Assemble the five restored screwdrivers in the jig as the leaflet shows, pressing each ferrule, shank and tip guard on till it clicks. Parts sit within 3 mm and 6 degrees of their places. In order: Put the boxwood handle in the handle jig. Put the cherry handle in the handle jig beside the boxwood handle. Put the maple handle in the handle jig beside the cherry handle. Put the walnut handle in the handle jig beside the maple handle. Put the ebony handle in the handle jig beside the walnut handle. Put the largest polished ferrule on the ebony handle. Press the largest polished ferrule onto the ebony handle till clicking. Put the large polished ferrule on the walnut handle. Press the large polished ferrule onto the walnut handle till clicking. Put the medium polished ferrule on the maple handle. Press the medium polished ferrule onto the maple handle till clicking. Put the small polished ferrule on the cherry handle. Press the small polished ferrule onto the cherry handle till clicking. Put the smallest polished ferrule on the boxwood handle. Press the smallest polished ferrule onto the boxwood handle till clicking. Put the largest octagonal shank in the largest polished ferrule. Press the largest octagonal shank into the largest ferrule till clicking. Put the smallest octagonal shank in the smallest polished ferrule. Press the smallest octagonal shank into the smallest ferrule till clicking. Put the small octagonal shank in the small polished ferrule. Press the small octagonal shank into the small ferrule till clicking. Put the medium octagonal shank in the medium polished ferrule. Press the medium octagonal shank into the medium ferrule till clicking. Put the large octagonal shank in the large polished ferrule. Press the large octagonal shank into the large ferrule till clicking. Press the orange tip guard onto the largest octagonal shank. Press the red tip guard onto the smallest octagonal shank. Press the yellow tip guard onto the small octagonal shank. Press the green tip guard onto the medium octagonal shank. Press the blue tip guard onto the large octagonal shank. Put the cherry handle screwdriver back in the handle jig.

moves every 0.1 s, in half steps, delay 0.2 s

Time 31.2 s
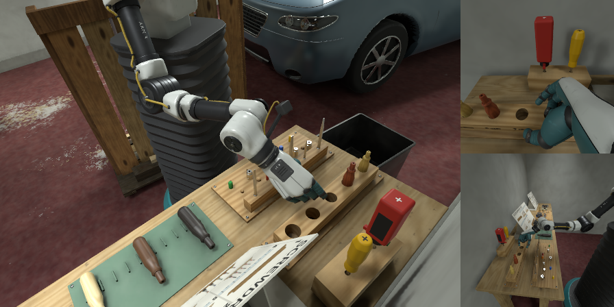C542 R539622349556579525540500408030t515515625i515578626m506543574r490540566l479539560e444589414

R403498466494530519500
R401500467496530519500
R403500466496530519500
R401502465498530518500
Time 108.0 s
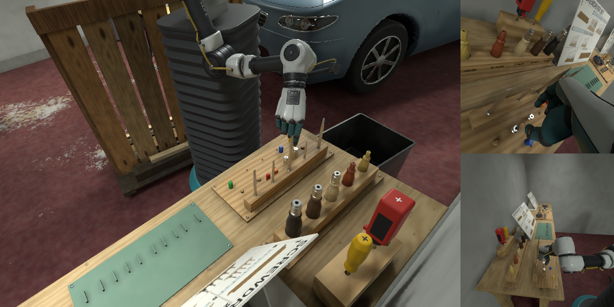C542 R539625399503600499476500403020t515522625i515572626m506543574r490541566l479539559e484594473

R501508508
hold
hold
hold
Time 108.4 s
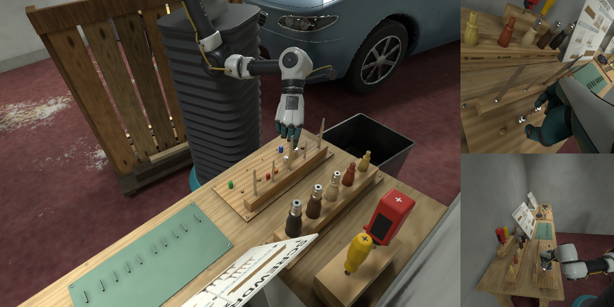C542 R539630402503600499478500402020t515522625i515572626m506543574r490541566l479539559e482596477

hold
hold
R500496500
hold
R500496502
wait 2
R502512502t500505500i500494500
R504530501
R506540501t500505500i500494500
R506538501t500505500i500494500
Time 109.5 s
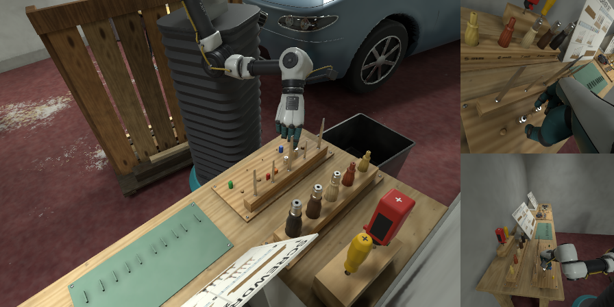C542 R539631401503600499478500402018t515523625i515571626m506543574r490541566l479539559e482596477

R504528501t499505500i500494500
R500516502t500504500i501494500
R500506502t500505500i501494500
Rt500503500i500498500
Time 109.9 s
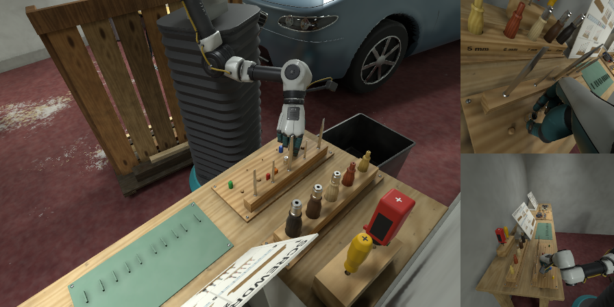C542 R541639401503600499478500402007t515530625i515563626m506543574r490541566l479539559e482596477

Rt500504499i500495498
Rt501507498i501492497m500500497r500500497l500501498
Rl501500497
R500494502t500509498i501492498m500500497r500500497l501500497
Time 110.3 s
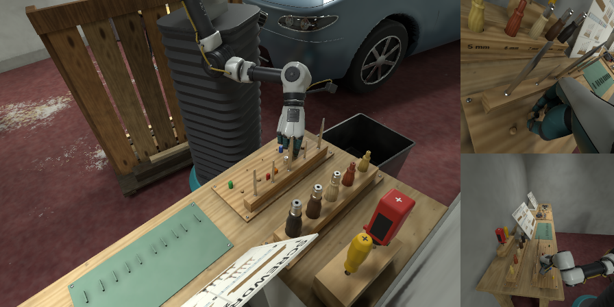C542 R541640401503600499478500402004t515532625i515560626m506543574r490541566l479539559e482596477

R500474502t500508498m500500497r500500497l501500498
R502448502m500500497l500500498
R510420499500498498500t501508498m500500497r500500497l500501498
R517404494500494498500
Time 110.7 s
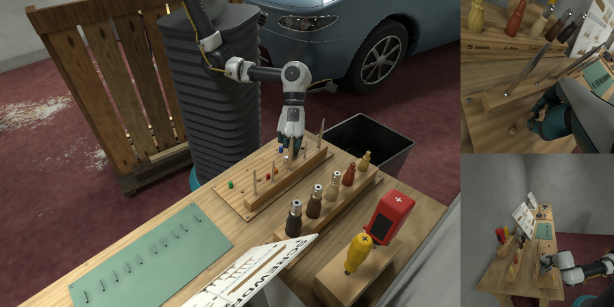C542 R541638401503600499478500402004t515533625i516559626m506544570r490540562l479539556e482596477

R526400480500492500500m500500497r499501498l500501499
R532406464500490500500
R538424438500486500500
R542446422500484502500
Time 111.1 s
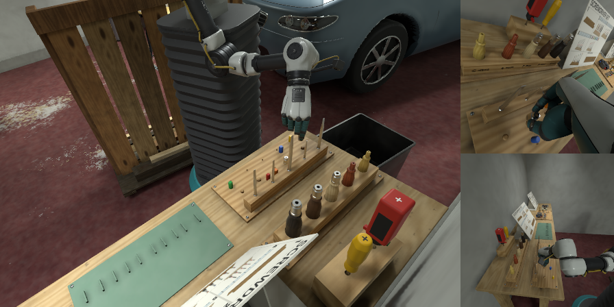C542 R544620399504600499482500402004t514533625i516559626m507544567r490541559l479540554e487593474

R547466413500486502500
R551478411498486500500
R555486410498486498500
R554490416498486498500
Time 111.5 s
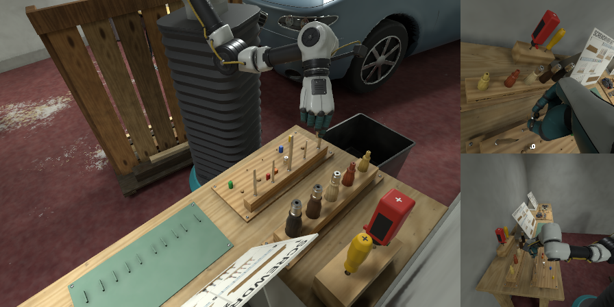C542 R553609384503600500492500400004t514533625i516559626m507544565r490541559l479541553e496585459

R545492429500488498500
R534496449500490498500
R519496473
hold
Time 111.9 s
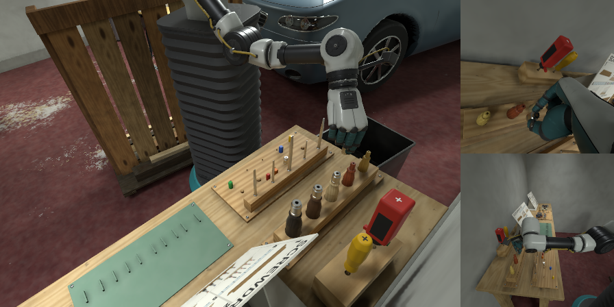C542 R564607366503600501502501400004t514533625i516559626m507544565r490541559l479541553e505571447

hold
R499496506498500500500
hold
hold
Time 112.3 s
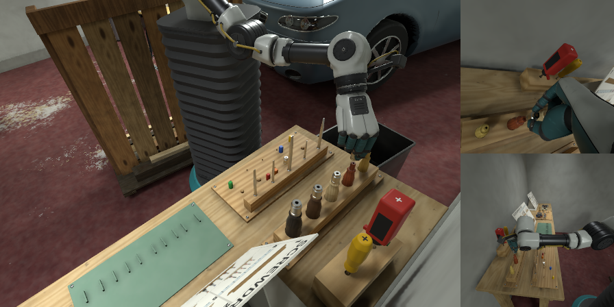C542 R566607362504600501504500400004t514533625i516559626m507544565r490541559l479540553e507568444

R500508502
R502518502
R502516502
R502510502t502508498m500501500r500501499l500500499
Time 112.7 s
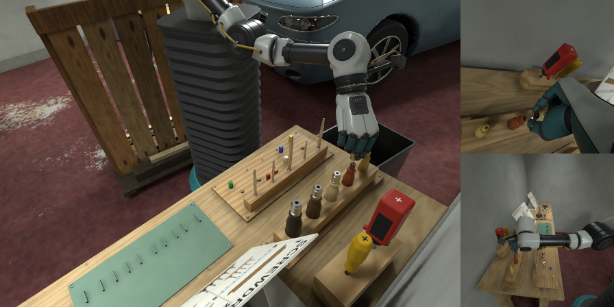C542 R566608362503600500504500400004t514533625i516559626m507544565r490541559l479540553e507568445

R500508502
R498510502
hold
R499500504
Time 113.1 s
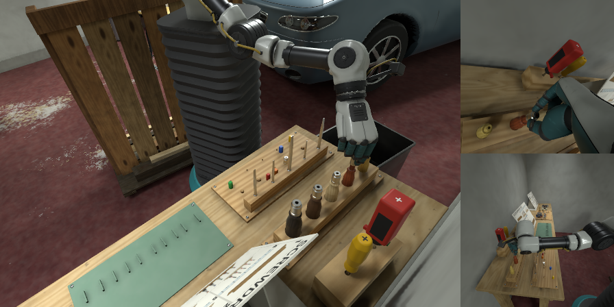C542 R567611361503600500504500400004t515532625i516559626m507544565r490542558l478541553e508567445

hold
hold
hold
hold
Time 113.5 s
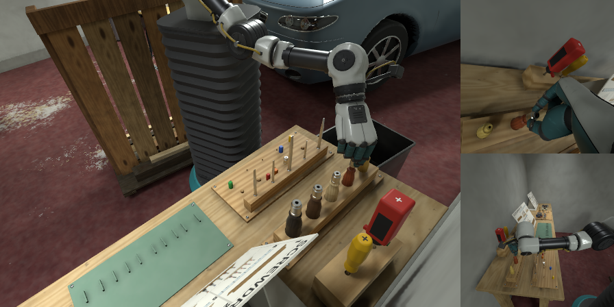C542 R567613362503600500504500400004t515532625i516559626m507545565r490542558l478540553e508567445

R497496504
hold
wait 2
R501508504
R501520506
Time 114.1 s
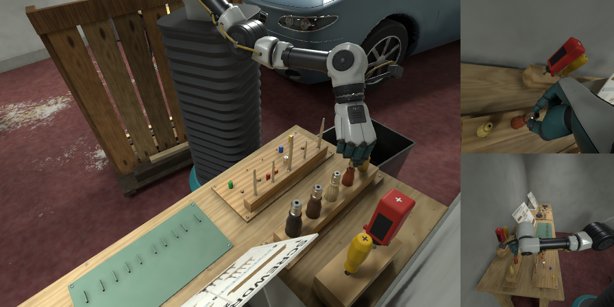C542 R566613362503600500504500400004t515532625i516559626m507545565r490542558l478540553e507568445

R501516506
hold
hold
Rt501506498i501494498
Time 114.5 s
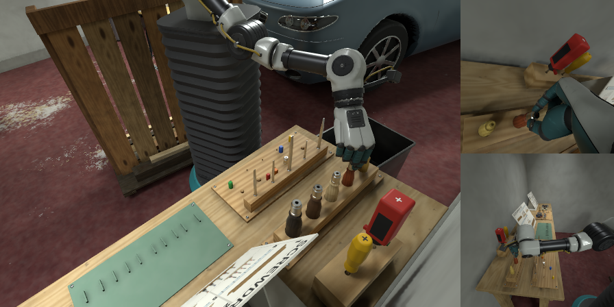C542 R567616362503600500504500400004t515533625i516559626m507545565r490542558l478540553e508568445

Rt500502500i500498500
R498496502t500499500i500501500
Rt500497500i500503500
Rt500495500i499505500
Rt500494499i499507499m500499503r500498503l500500502
Rt500498499i500504499m500499504r500497504
Rr500499506l501499505
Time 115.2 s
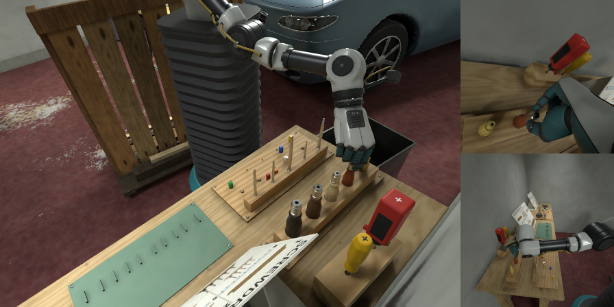C542 R567616362503600500504500400009t515529625i515562626m507545565r490542558l478540553e508568445

R499494504t500501500m500500502
R499484504m500500502r500501503l501499504
R499474504r500500502l500500502
R499468506m499500502
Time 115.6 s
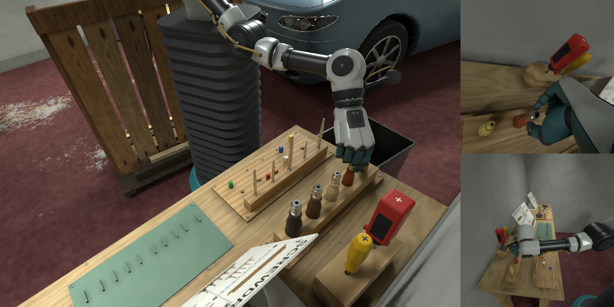C542 R566616362503600500504500400013t515527624i515567625m507544569r490540564l479539557e508568445

R499472510m499500502
R499482522m500500502
R498492531m500500502
R497504525m500500502
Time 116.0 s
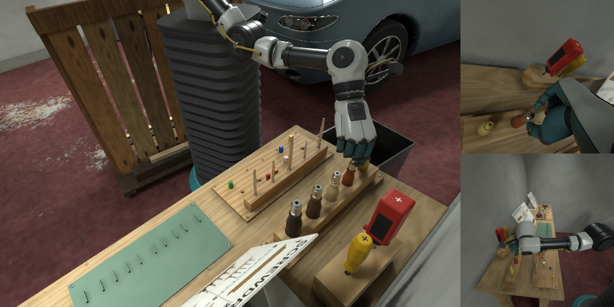C542 R566611363504600500504500400013t515527624i515567625m506543572r490540566l478539559e507569446

R497508510
R498512502
R498516502i499499500
R499518504i499500501
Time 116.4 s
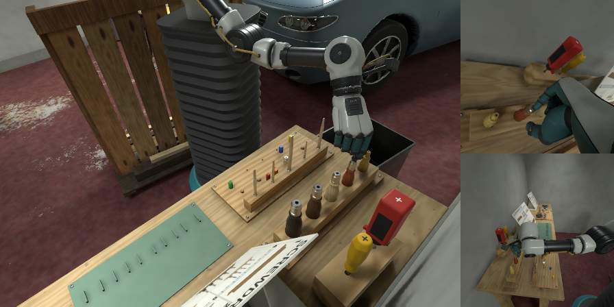C542 R566611367504600500504500400012t515527624i516567625m506543574r490540566l478539559e506572448

R499522504
hold
R497522506i499504501
Ri499505501
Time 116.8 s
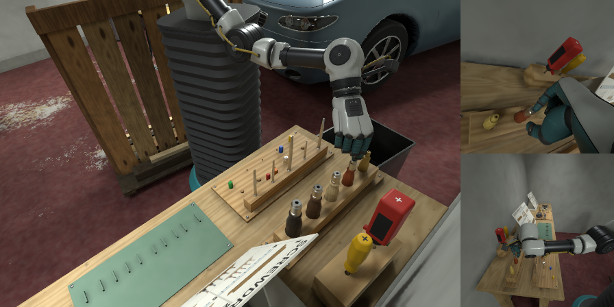C542 R567612366505600498504498400011t515527624i515563625m506543574r490540566l478539559e506571448

Ri499506502
Ri499506502
Ri499507502
hold
R495518509t500496500i499511501
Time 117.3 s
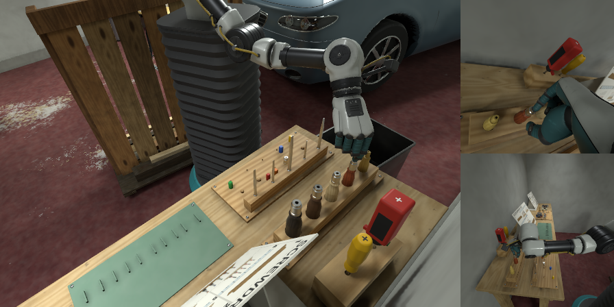C542 R567612366505600498504498400011t515527624i515564625m506543574r490540566l478539559e506571448

R491498511i499511501
R482480518i499510500
R466476533502500500500i499507500
R449480553t500499500i500498499
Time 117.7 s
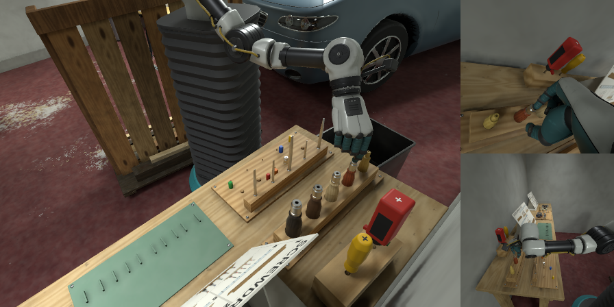C542 R566611367504600499504499400018t515524624i515571626m506543574r490540566l478539559e506572448

R435492571502502498500i501495499
R429496576502502498500i501494500
R427506572500502498500
R426516564499502496500
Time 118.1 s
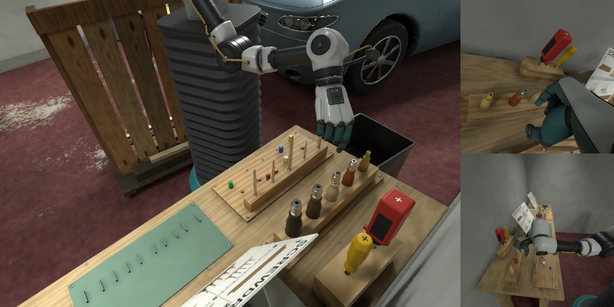C542 R556609376505600500503499400020t515523624i515574625m506543574r490540566l478539559e496583454

R424532554501502496500
R427548542501500496500
R439566526501498496500
R449574515501498496500
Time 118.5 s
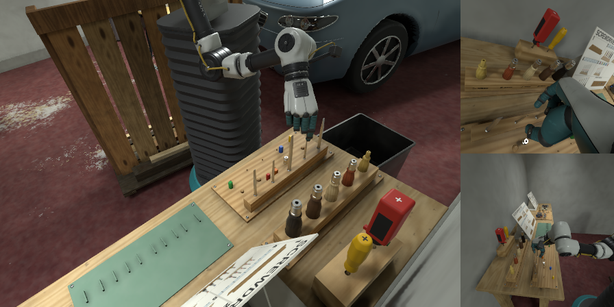C542 R541612390508600499502499400019t515523624i515571626m506543574r490540566l478539559e479593464

R464564505501498496500
R478548499499498496500
R490524499
hold
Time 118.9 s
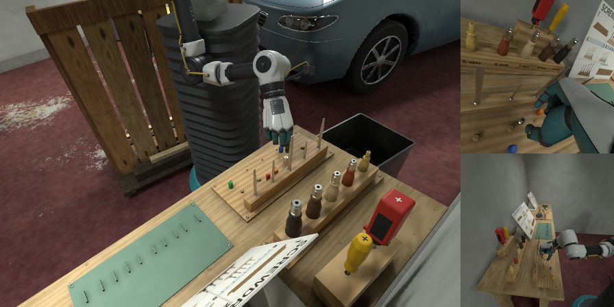C542 R530627393511599500503500400019t515523624i515571626m506543574r490540566l478539559e463597468

hold
hold
hold
hold
R502498500
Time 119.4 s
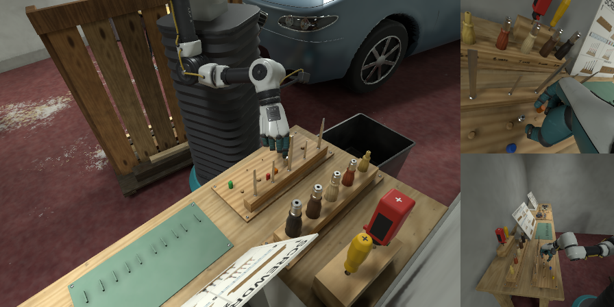C542 R529630393512599500504500400019t515523624i515571626m506543574r490540566l478539559e461597468

hold
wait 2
R504514501t500504500i500494499
R508530501
R512538502t500504500i500495500
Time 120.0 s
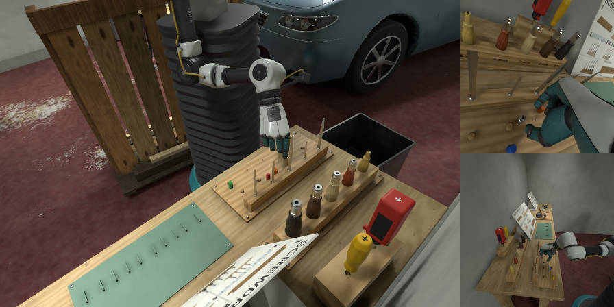C542 R529630393512599500504500400019t515523624i515571626m506543574r490540566l478539559e461597468

R512538502t500504500i500497500
R508528503500500500500t500504500i500496500
R504516501t500504500i500496500
R502506502500500500500t500504500i500496500
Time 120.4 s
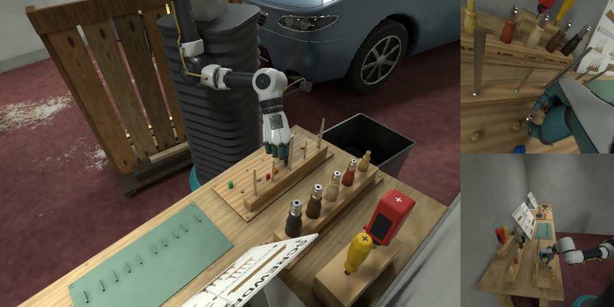C542 R531638393512599500504500400011t515528624i516565625m506543574r490540566l478539559e463598470

Rt500504500i500496500
Rt500504500i500495500
Rt499500500i500498500
Rt500504499i501496499m500500499
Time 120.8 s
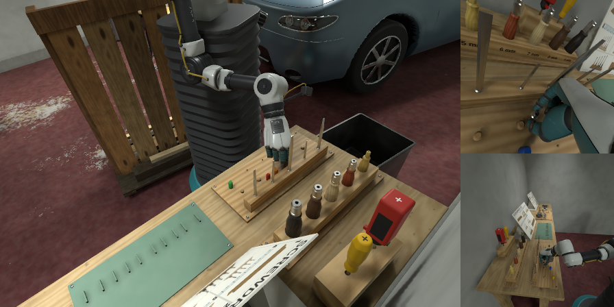C542 R532641393512599500504500400004t515532624i516560625m506543574r490540566l478539559e464598470

R500494502t501506498i501494498m500500497r500500497l500500497
R500476502t501509498i501493498l501500497
R502454502t501508498m500500497r500500497
R508428501m500500497r500500497l501501498
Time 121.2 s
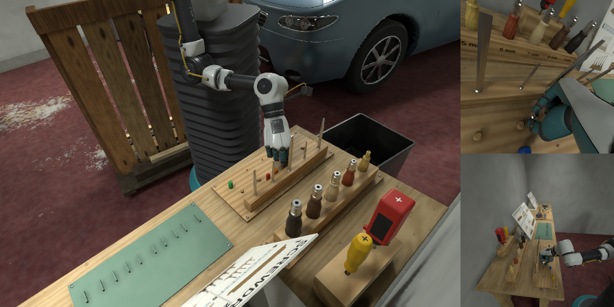C542 R532640393512599500504500400003t515533624i516559626m506543573r490540565l478539558e464598470

R514410500m500500497l500500498
R524402497m500500497r500501497l500500498
R535406493
R553420487m500500497l500501498
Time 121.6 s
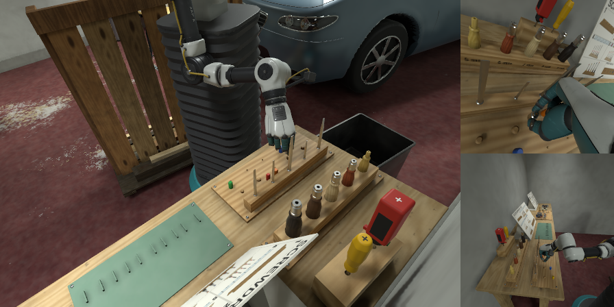C542 R533627393512599500504500400002t515534624i516559626m506544569r490540561l479540555e466597468

R570436479
R583460471r500501499
R586480466
R590492462
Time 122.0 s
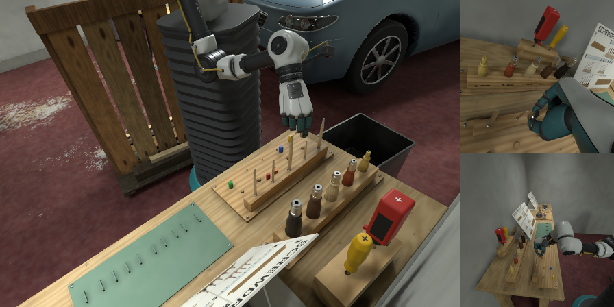C542 R544611389512599500504500400002t515534624i516559626m506544566r490541559l478541553e480593463

R590498460
R590500460
R584502463
R569500471
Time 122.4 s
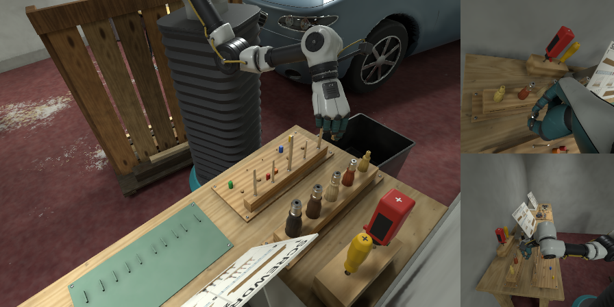C542 R562609381511599501504501400002t515534624i516559626m506544565r490542558l478541553e498583457

R550500479
R527498490
hold
hold
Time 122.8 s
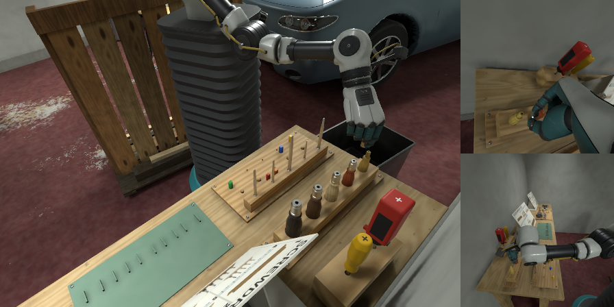C542 R577610374511599501504501400002t515534624i516559626m506544565r490542558l478541553e511570452

hold
hold
hold
hold
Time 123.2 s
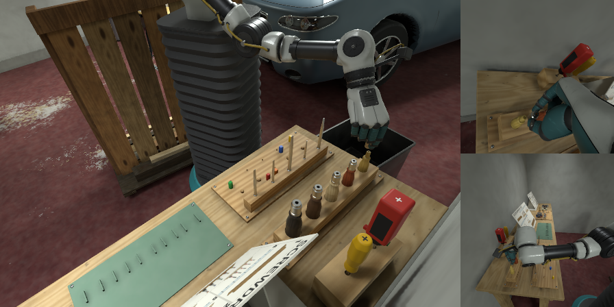C542 R579610373512599501504500400002t515534624i516559626m506544565r490542558l478541553e512569452

hold
R497496504
hold
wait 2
R506502501
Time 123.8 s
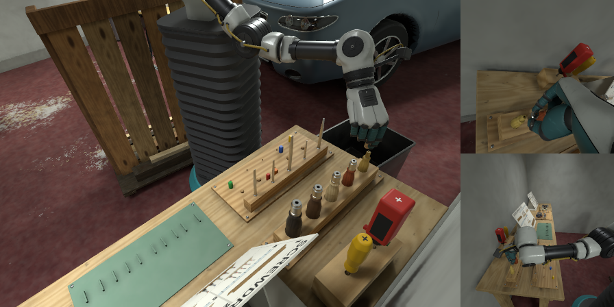C542 R578610374512599500504500400002t515534624i516559626m506544565r490542558l478541553e511569452

R510506501
R508508501
R504506501
R501506504
R499506504
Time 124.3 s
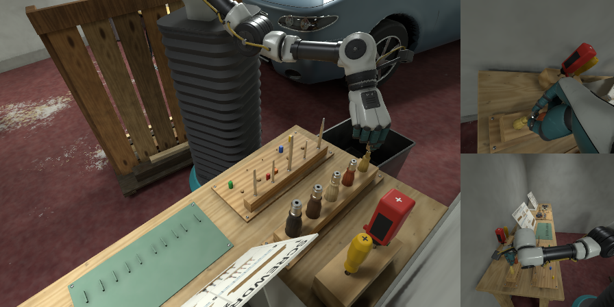C542 R580612373512599501504500400002t515534624i516559626m506544565r490542558l478541553e513568452

R498510502
R498510502
R498504502
hold
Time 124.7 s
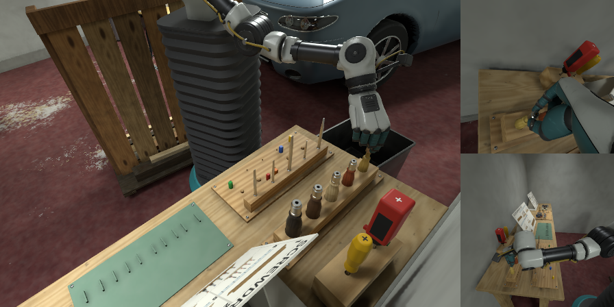C542 R580614373512599501504500400002t515534624i516559626m506544565r490542558l478541553e513568452

hold
R499508504
R499518504
R499514504
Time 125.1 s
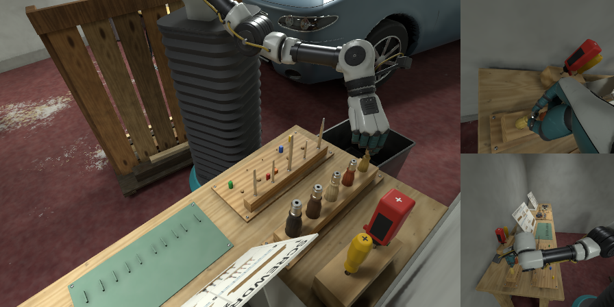C542 R580615373512599500504500400002t515534624i516559626m506544565r490542558l478541553e513568452

hold
Rt502506499m500501500
hold
hold
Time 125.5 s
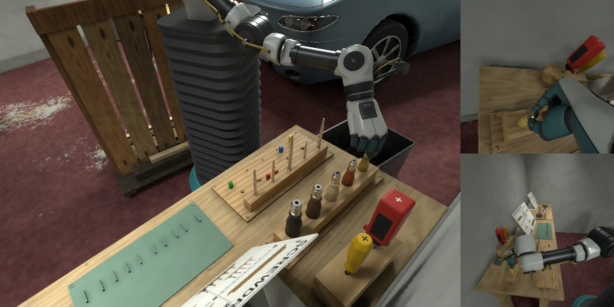C542 R580618373512599501504500400002t515534624i516559626m506544565r490542558l478541553e513568452

R498496502t500504499i500497499
Rt499500500i500501500m500499500
Rt499498500i500502500
Rt500496500i500504500
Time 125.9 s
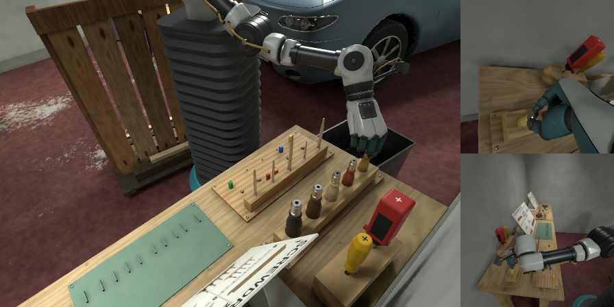C542 R580618373512599500504500400003t516533625i516559626m506545565r490542558l478541553e513568452

Rt500494500i499506500m500500502r500500502l500500502
Rt500497500l500499504
Ri500502500m500500502
Rm500500502r500500502l500500503
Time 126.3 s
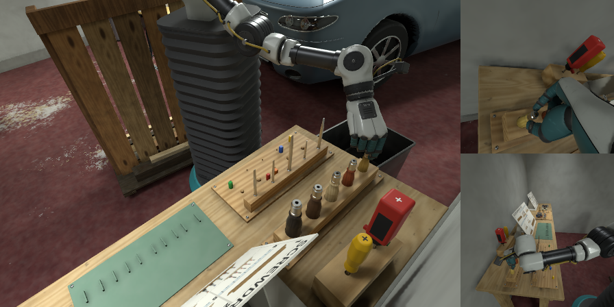C542 R580618373512599501504500400011t515528625i515565626m507544567r490542559l478541554e513568452

R498490502m500500502l500500502
R498478502m500500502r500500502
R499470504m500500502r500500502l501500501
R499470508m500500502l501500501
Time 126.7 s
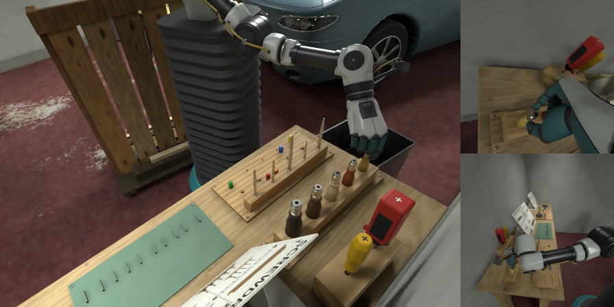C542 R580617373512599500504500400011t515528625i516566626m507544569r490542562l478540558e513568452

R498476518m500500502r500500502
R497486527m500500502l500499501
R499498526m500500502
R500508516m500500502r500499501
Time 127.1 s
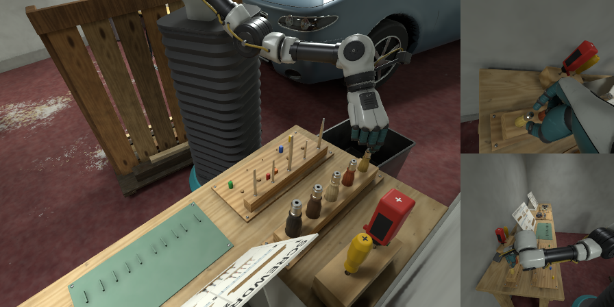C542 R580613375512599500504500400011t515528625i516566626m507544571r490541564l479540559e512569453

R501510506
R498514502r500499501
R498516502i499500500
R497520504i499501500
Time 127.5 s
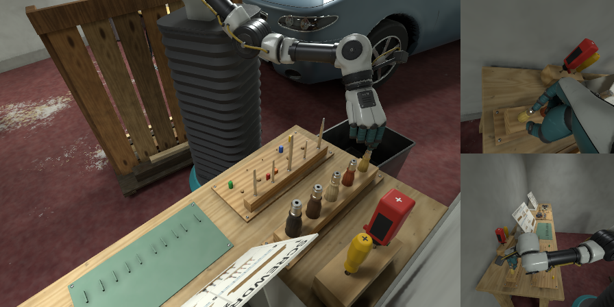C542 R580614377512599500504499400011t515528625i516565626m507543574r490541565l478539559e512571455

R497522506
R497522506i499503500
Ri499504501
hold
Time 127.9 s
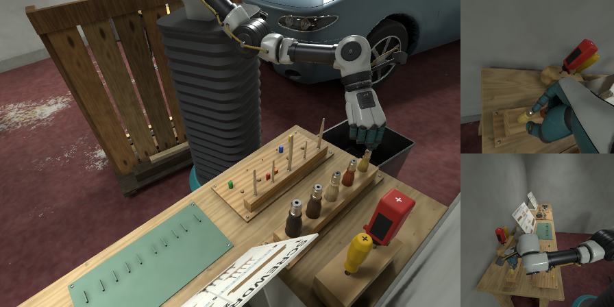C542 R580614377513599499504498400010t515528625i515563624m507543574r490540566l478539559e512571455

Ri499505502
R497516506t500494500i499512502
R491496507i499514502
R479474509i499513501
R451464511502502500500i499509500
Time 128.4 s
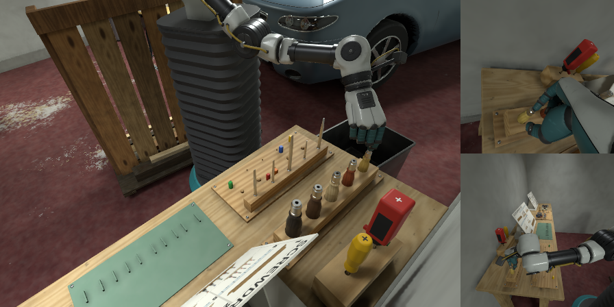C542 R580614377513599499504498400015t515525625i515567625m507544574r490540566l478539559e512571455

R423466516502504498500i500498499
R405476527501504496500i501495500
R399480531499504496500i501495500
R400486537499506496500i500497500
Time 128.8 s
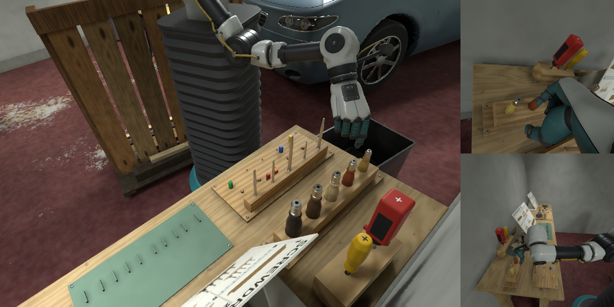C542 R568609380513599500502500400022t515522625i514576625m507544574r490540566l478539559e504578456

R403490541502506498500
R403492541502506498500
R401494533501508496500
R402502519501508496500
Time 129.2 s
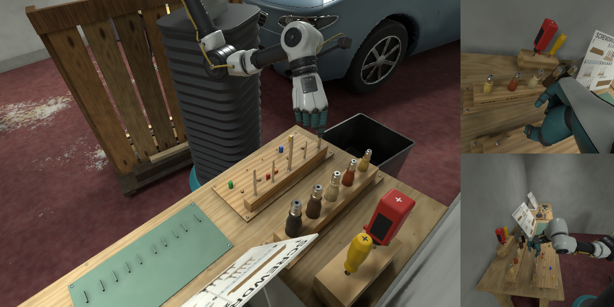C542 R547606387517599499498500400021t515522625i515572626m507544574r490540566l478539559e486590461

R409510500500508498500
R433522468500506498500
R462530442500504498500
R488532439500502498500
